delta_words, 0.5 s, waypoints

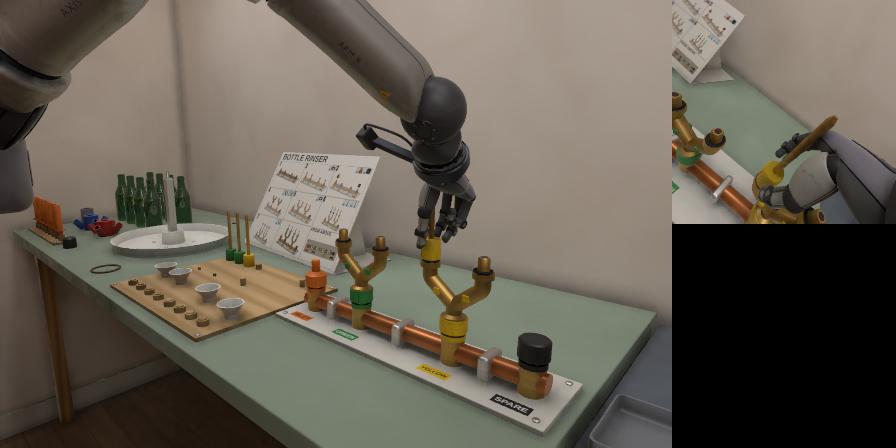R 131 144 607, -18 96 21, 71 -2 70, 37, tips 12 14 104, 20 64 105, 5 65 105, -8 34 54. Base. Camera 318, 0 20 98, 100 1 0

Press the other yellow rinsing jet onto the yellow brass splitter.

R right 9 up 16 near 9t500500500i500500500m500500501r500500502 B500500500
